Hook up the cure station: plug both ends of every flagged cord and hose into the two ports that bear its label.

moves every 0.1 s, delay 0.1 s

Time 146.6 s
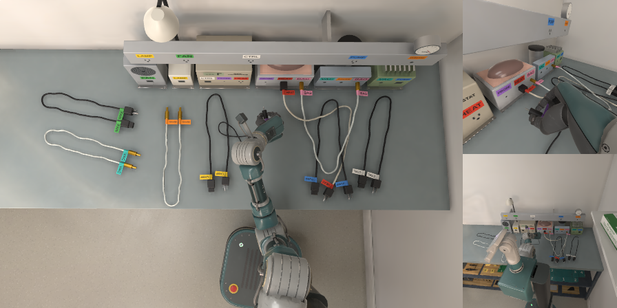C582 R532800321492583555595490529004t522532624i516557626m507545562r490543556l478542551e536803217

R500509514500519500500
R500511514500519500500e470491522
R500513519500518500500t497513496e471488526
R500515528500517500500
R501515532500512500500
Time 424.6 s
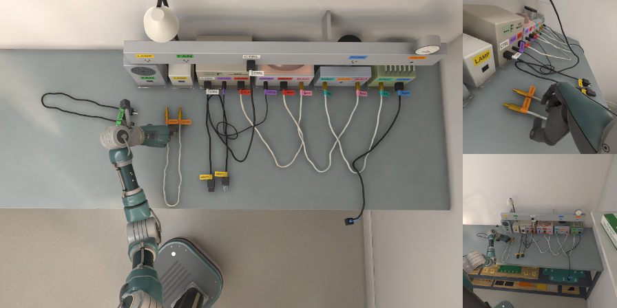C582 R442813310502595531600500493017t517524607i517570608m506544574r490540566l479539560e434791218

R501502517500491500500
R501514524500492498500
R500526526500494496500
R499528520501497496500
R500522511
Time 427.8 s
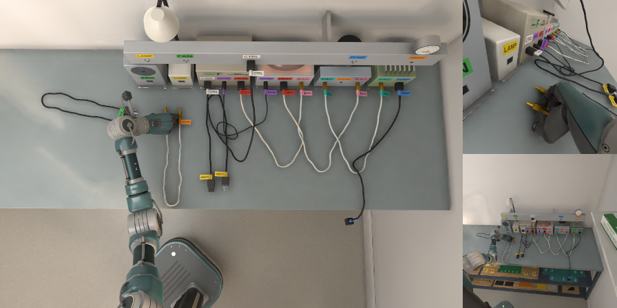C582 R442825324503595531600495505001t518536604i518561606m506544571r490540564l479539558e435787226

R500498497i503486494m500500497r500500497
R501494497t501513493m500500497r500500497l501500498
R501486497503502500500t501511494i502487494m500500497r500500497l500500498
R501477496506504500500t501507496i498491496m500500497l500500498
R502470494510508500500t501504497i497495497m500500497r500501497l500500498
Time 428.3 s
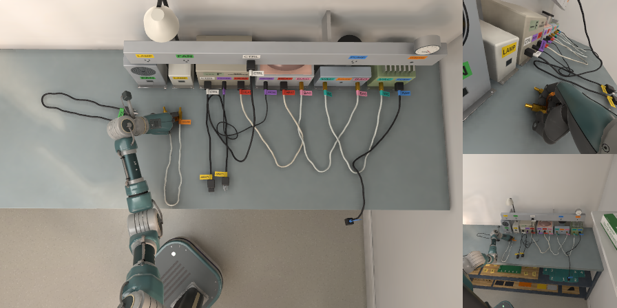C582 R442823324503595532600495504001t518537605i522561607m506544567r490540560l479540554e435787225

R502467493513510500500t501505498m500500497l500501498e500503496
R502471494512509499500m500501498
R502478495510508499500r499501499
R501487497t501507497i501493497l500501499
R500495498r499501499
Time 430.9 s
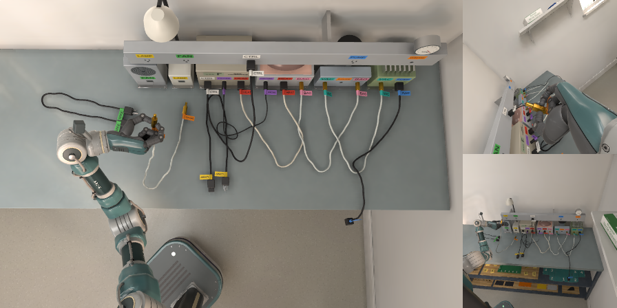C582 R452733299560532574578501437001t518537605i520561607m506545563r490543556l478542551e424781228

R500451481504499496500e483484508
R500453481504499497500e480483507
R499455482504499497500e486481510
R499456483504500497500
R500459484504500497500
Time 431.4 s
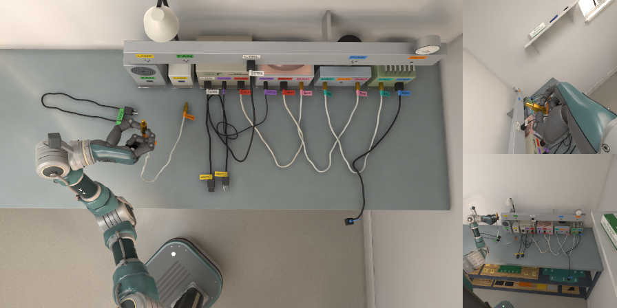C582 R452708290560523576579500438001t518537605i520561607m506545563r490543556l478542551e416772233

R500461484503499497500
R500462485503499497500
R500464485503500497500
R500466486503500498500
R500468487503499498500t503515492
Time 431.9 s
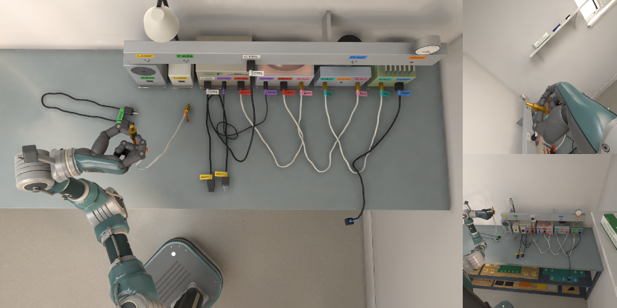C582 R452687283561516578579500439001t518537605i520561607m506545563r490543556l478542551e412761239

R500468487503499498500
R500470488503500498500
R499471488503500498500
R499472488502499498500
R500472488502499498500
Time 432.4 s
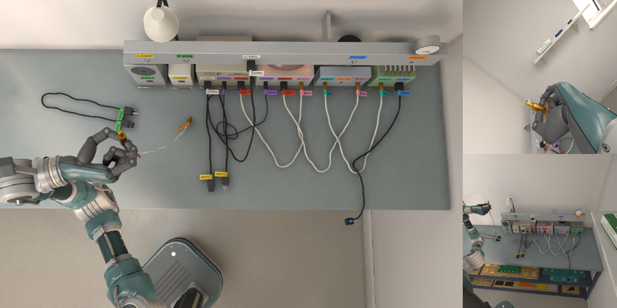C582 R451671277560510579580500439001t518537605i520561607m506545563r490543556l478542551e408750244

R500472488503500498500
R500472488503500498500
R500472488502499498500
R500472488502499498500
R500472488503499498500
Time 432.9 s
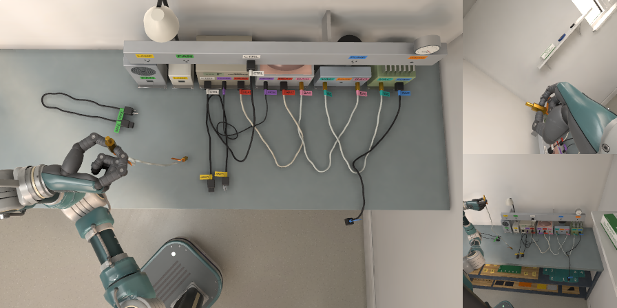C582 R451656272559505580580500440001t518537605i520561607m506545563r490543556l478542551e405738246

R499473488
R499474489502500499500
R500477490502500498500t504515492
R500486493
hold
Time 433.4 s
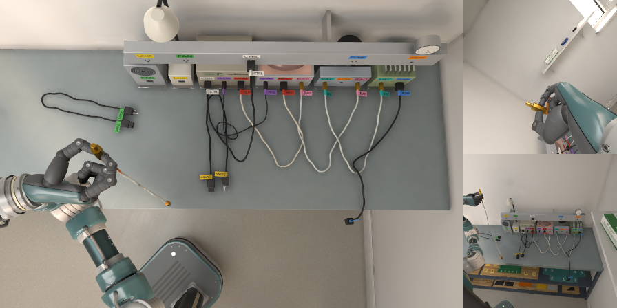C582 R451643267559501581581500441001t519537605i520561607m506545563r490543556l478542551e403726247

R500499498501500500500
hold
hold
hold
hold
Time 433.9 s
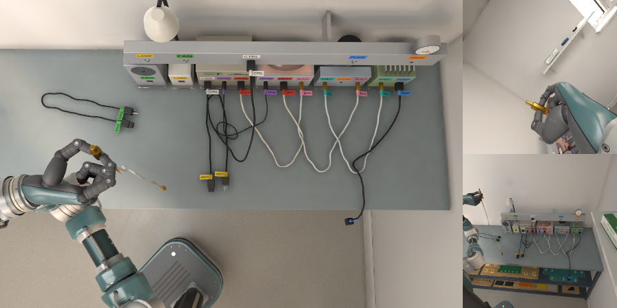C582 R451642267559500581581500441001t521537605i520561607m506545563r490543556l478542551e403726247

R501500498
R501500497
hold
hold
hold
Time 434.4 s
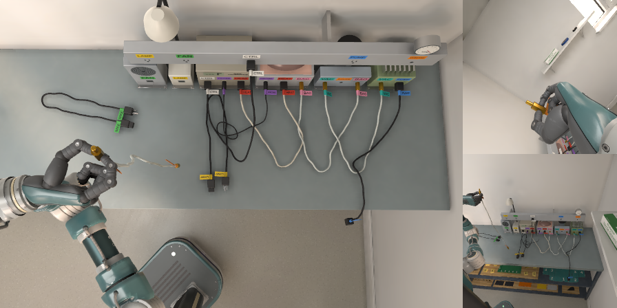C582 R451642267559500581581500441001t521537605i520561607m506545563r490543556l478542551e403726247

hold
hold
hold
hold
hold
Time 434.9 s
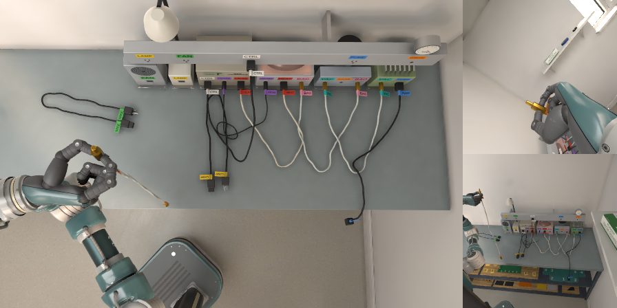C582 R451642267559500581581500441001t521537605i520561607m506545563r490543556l478542551e403726247

hold
hold
hold
hold
hold
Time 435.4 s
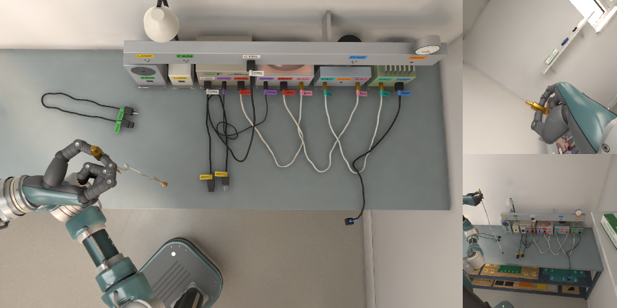C582 R451642267559500581581500441001t521537605i520561607m506545563r490543556l478542551e403726247

hold
hold
hold
hold
hold
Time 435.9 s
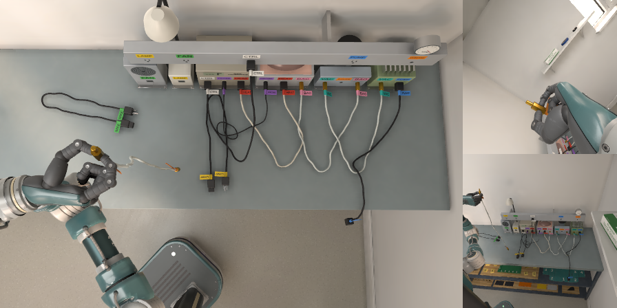C582 R451642267559500581581500441001t521537605i520561607m506545563r490543556l478542551e403726247

Ri501484490
hold
hold
hold
hold
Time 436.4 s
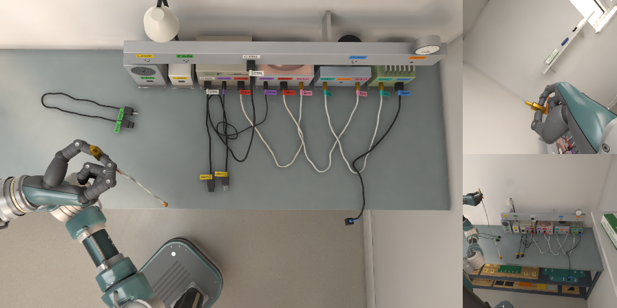C582 R451642267559500581581500441001t521537605i522561607m506545563r490543556l478542551e403726247

hold
hold
hold
hold
hold
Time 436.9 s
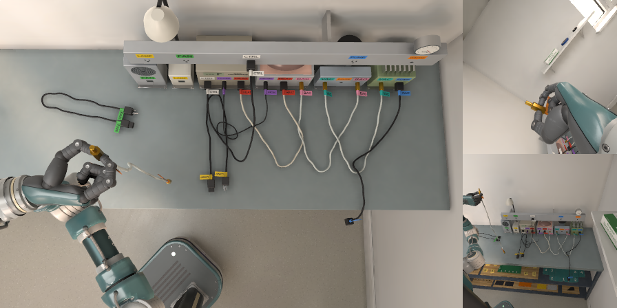C582 R451642267559500581581500441001t521537605i522561607m506545563r490543556l478542551e403726247

hold
hold
hold
hold
hold
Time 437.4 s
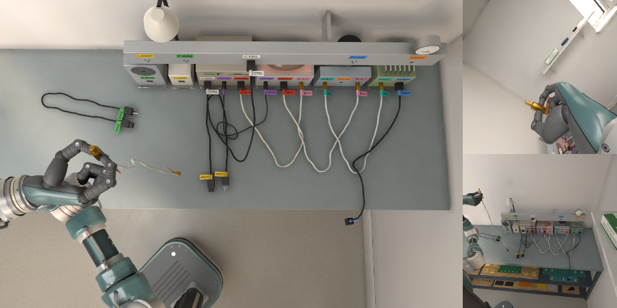C582 R451642267559500581581500441001t521537605i522561607m506545563r490543556l478542551e403726247

hold
hold
hold
hold
B498497500
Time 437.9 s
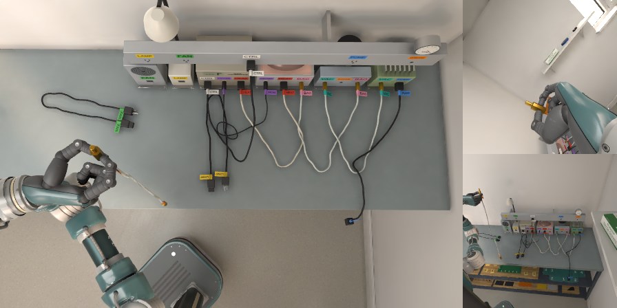C582 R451642267559500581581500441001t521537605i522561607m506545563r490543556l478542551e403726247

B493492498
B486484496
B479477494
B473470493
B467464492
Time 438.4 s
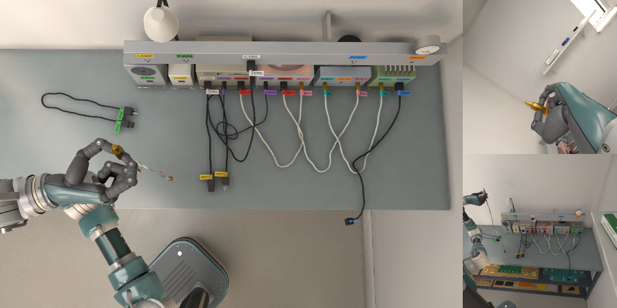C582 R463642267560500580580500440001t521537605i522561607m506545563r490543556l478542551e412726248

B463459491
B460455490
B457452489
B455450489
B454449489
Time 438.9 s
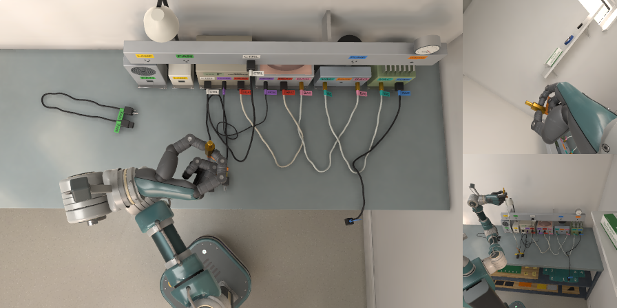C582 R499643269563500578578500437001t521537605i522561607m506545563r490543556l478542551e446726251

B454449488
B455450488
B457452489
B460455490
B463459491
